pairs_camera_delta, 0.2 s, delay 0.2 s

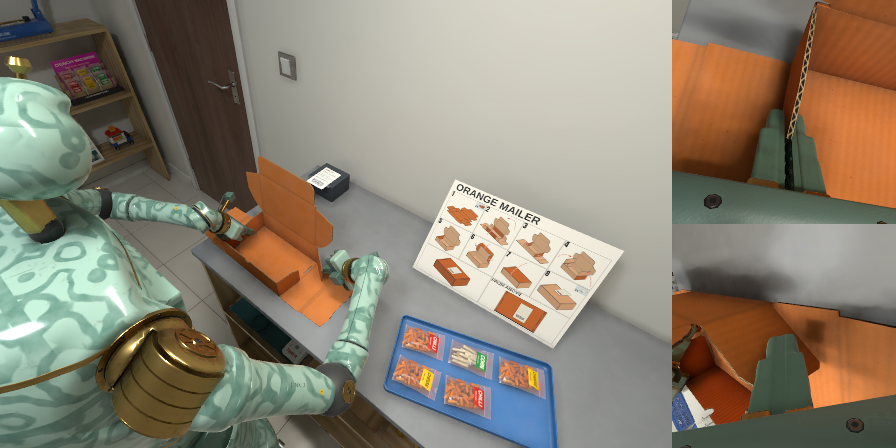R -28 136 986, -56 8 82, 53 80 28, 0. L -294 22 1103, 40 19 90, 77 46 -44, 3. Base. Camera 1657, 2 -70 -71

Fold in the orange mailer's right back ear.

R: position x=-55 y=-7 z=+2 rotation rx=+0.6 ry=+26.4 rz=-17.8 | L: position x=+0 y=+1 z=+1 rotation rx=+0.0 ry=-0.3 rz=-0.3 grip=-3 | base forward=+0 left=+0 turn_left=+0.0
